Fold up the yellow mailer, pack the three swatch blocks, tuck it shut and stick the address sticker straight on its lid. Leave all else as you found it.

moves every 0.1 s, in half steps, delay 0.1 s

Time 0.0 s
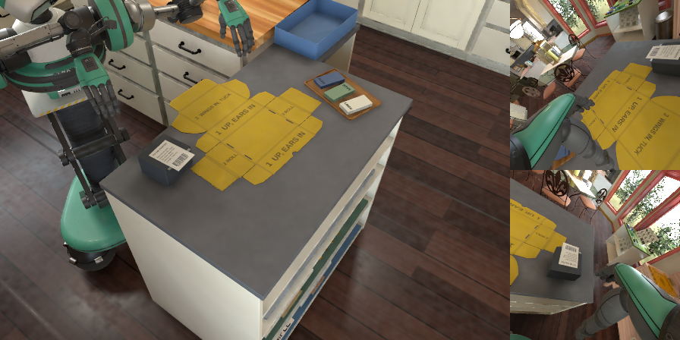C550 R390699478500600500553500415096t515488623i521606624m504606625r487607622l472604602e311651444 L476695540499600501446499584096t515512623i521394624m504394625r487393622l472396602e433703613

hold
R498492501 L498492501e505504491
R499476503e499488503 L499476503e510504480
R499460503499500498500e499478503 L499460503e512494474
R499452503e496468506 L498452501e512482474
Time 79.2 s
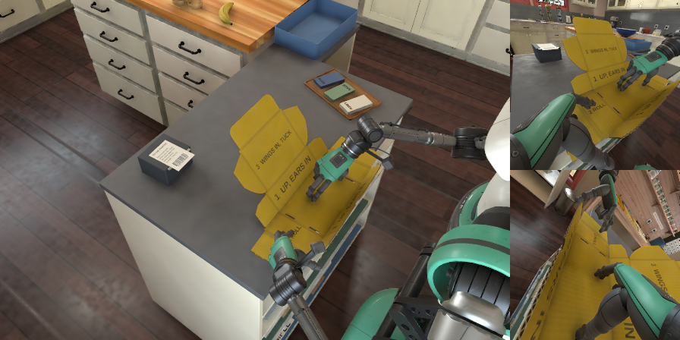C550 R548750440487598514421498439096t515487622i523603625m506606626r490540566l479539559e652725459 L528745383555574538558500418096t515512623i524396625m506394625r490460566l478461560e555708271

L538502546500496500500
Rt503505501i500489502 L537502548
L509498544
Rm501500500 L469492539502498499500
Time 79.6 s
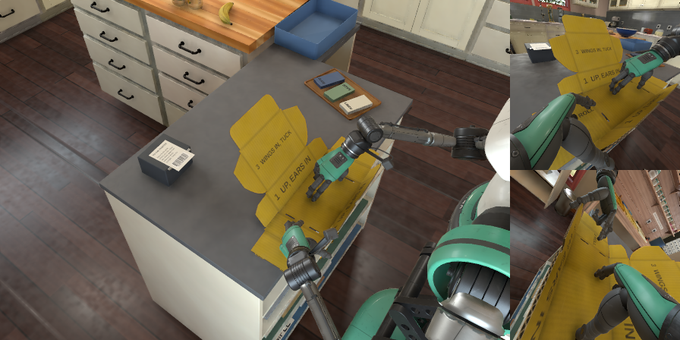C550 R548750440487598514421498439096t515487622i523602625m506605626r490540566l479539559e652725459 L535746392554574539559500419096t515513622i524396625m507394625r490460566l478461560e554711274

Rt503505501 L452486542
Ri501488503m501501500 L457480549t499498501
L470478556t499497501
Ri501489503 L484482558
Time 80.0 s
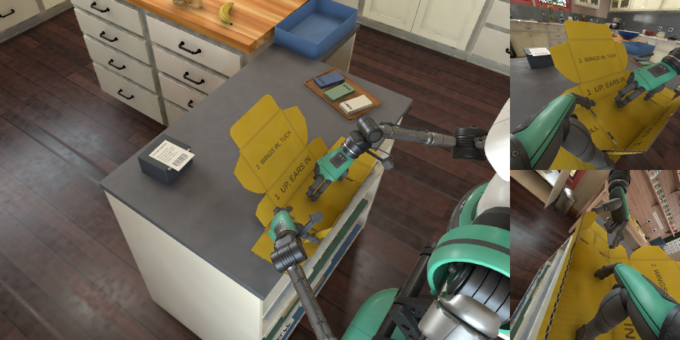C550 R548750440487598514421498439096t516488622i523602625m506606626r490540566l479539559e652725459 L527742402554574540560500420096t515514622i524396625m507394625r490460566l478461560e549716285

L500488558498500501500
L512492559497500502500
Rt502505501i501490502m501501500 L524500554495498504500
L534508547496498505500t502497500
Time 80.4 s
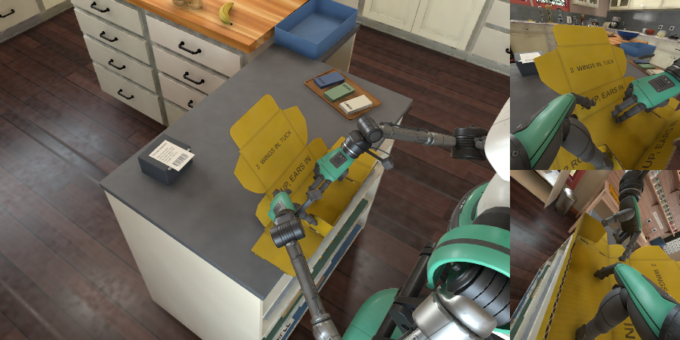C550 R548750440487598514421498439096t516488622i523602626m506606626r490540566l479539559e651725459 L528739414553575539560499420096t513513622i524396625m507394625r490460566l478461560e545720297

Ri501491502 L544516537495500506500
R503524500502500496500m501502499 L552522528493500508500t503498500
Ri501490502 L525512513t502499500
Rm500501499 L483494498502500499500t502498500
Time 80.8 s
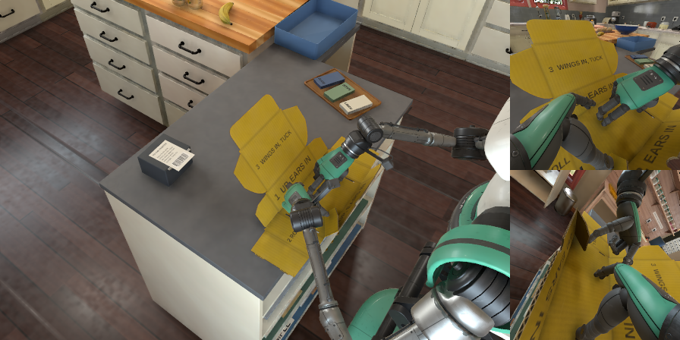C550 R548750440487598514420498439096t515488622i523602625m507607625r490540566l479539559e652725459 L538743421549579536560499420096t515510622i524396625m507394625r490460566l478461560e546723303

Rm499499500 L459486486505500494500
Ri501489502 L459488476505500494500
L464492470505500494500
L469494466504500495500t499503501
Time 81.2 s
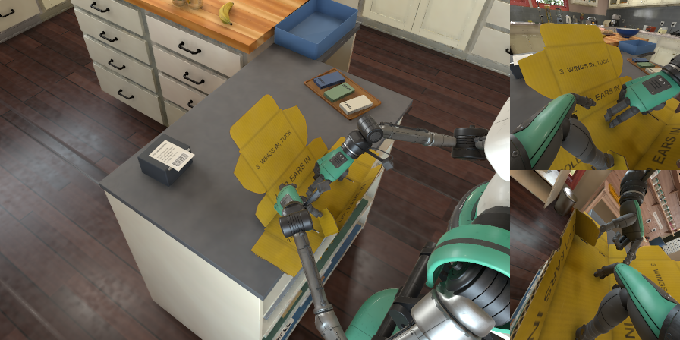C550 R548750440487598514420498439096t515488622i523602625m507607625r490540566l479539559e652725459 L531740417552576538560500420096t517508622i524396625m507394625r490460566l478461560e545722301

Ri501488503 L475498464502500496500t499504500
L479504463t499503500
L477490454502500499500
Rt502505501i501489502 L470466442
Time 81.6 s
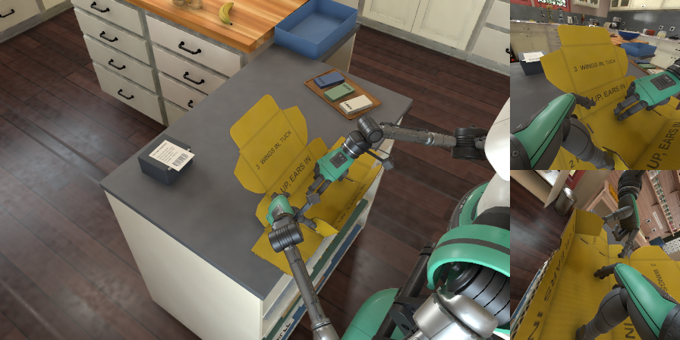C550 R548750440487598514420498439096t515488622i523602625m506606625r490540566l479539559e652725459 L526739409554574540560500420096t515512623i524396625m507394625r490460566l478461560e545719294

L458460442498500501500
L447468450495500504500
L432490471492500509500
L420514494488500514500
